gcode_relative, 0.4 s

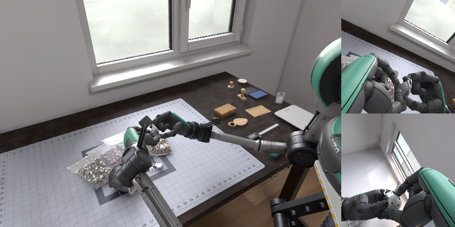R 529 -140 236, 41 91 7, 67 -35 65, 12, tips 15 29 124, 15 67 125, 6 45 62, -10 43 56, -22 42 50. L 539 -123 237, -32 -84 -44, -93 36 -1, 2, tips 17 -34 106, 18 -58 108, 6 -44 69, -10 -41 61, -22 -40 55. Camera 340 384 679, 22 -80 -56, -97 -26 -1

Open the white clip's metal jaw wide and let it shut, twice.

T1 G91 G1 X0.0 Y0.0 Z0.0 A0.0 B0.0 C0.0 S0.0
T2 G91 G1 X-1.9 Y-4.1 Z-1.4 A-7.1 B3.2 C-1.4 S0.4
